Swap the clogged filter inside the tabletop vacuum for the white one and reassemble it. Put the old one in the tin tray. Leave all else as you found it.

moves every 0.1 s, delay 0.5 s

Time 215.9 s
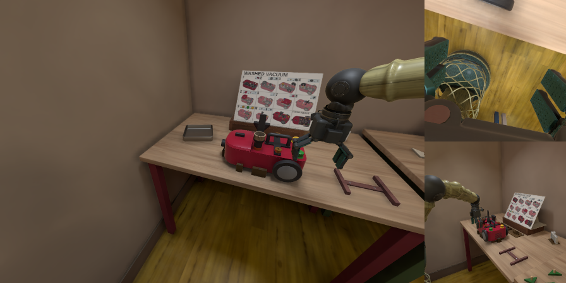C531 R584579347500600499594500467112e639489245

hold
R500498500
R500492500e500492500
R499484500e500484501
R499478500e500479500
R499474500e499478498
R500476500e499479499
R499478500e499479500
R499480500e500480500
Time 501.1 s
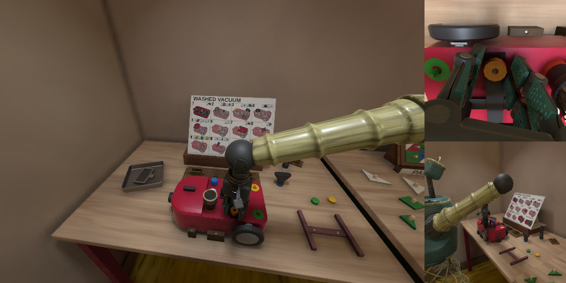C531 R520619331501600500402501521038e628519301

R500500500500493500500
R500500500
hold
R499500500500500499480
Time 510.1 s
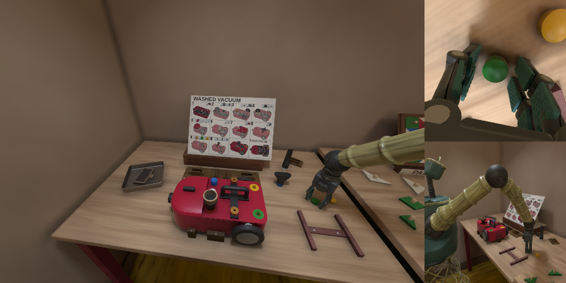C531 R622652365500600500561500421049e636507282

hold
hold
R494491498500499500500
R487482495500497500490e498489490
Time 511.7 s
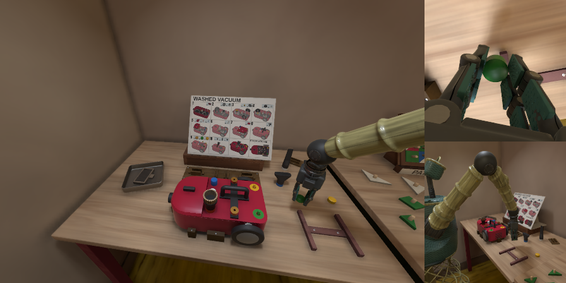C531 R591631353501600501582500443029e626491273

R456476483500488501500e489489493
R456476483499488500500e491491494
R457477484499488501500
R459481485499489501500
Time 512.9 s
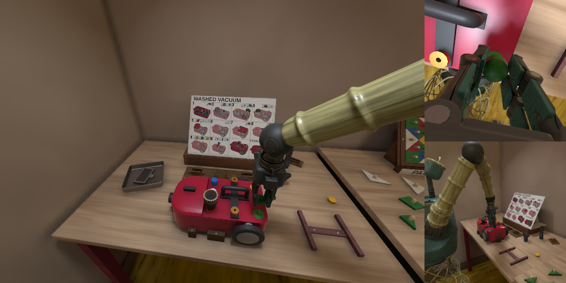C531 R542609334500600501599500486029e608476267

R499510491499499500500e501502504
R499514492e496501506
R499514495e495502507
R499509498e498501505
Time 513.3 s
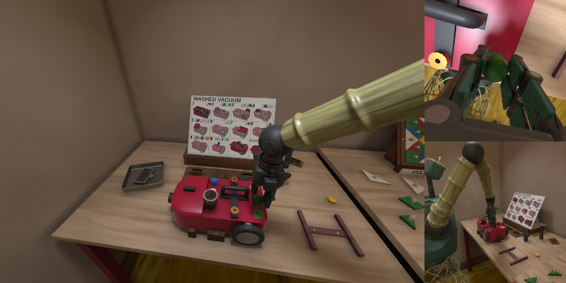C531 R542610334500600501599500486029e607476268

Re499500502
hold
hold
hold
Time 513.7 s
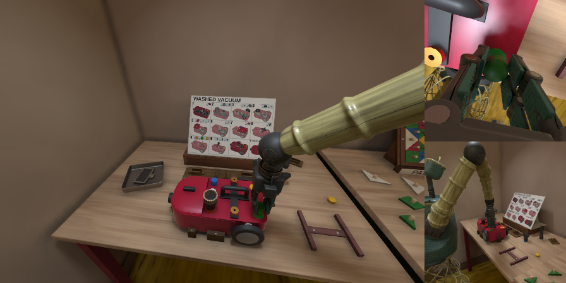C531 R542615331500600500599500487029e607477270

R500502499
R500504499
R500505499
R500506499
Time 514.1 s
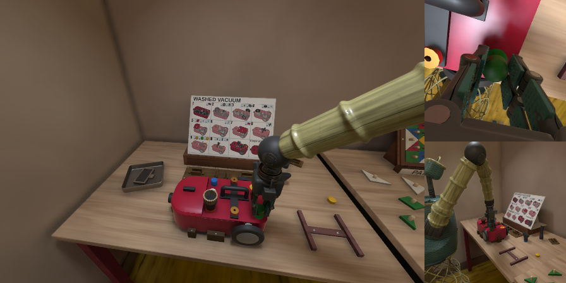C531 R541616331500600500599500487029e606477271

R500506499
R499505500
R499505500
R500504500
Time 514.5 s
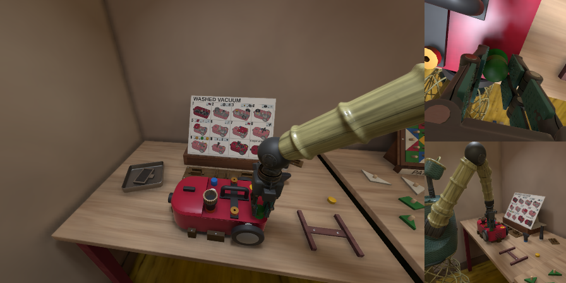C531 R541617331500600500599500487029e606477271

R500500500
hold
hold
hold
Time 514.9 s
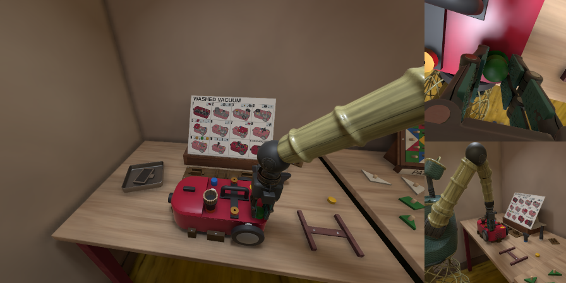C531 R541620331500600500599500487029e604477273

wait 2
R500503500
R500506500
R499509500
R499512500
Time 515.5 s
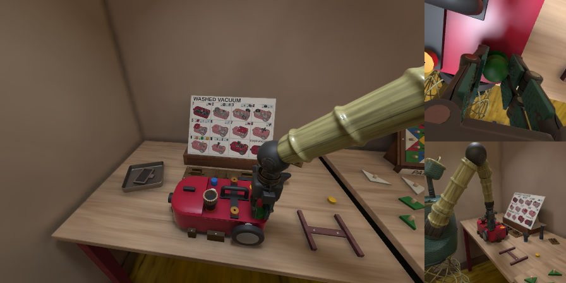C531 R541620331500600500599500487029e604477273

R500512500500500500500
hold
hold
R500509500
R500506500
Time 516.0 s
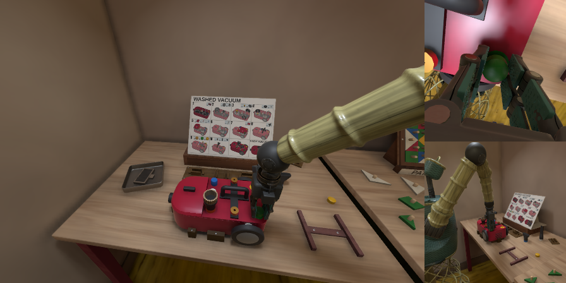C531 R541620331500600500599500487029e604477274

R500503499
R500500499
hold
R499500500
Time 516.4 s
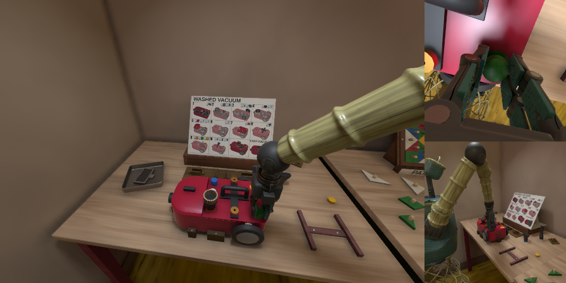C531 R541620331500600501599500487029e604477273

hold
hold
R500500500500500500510
hold
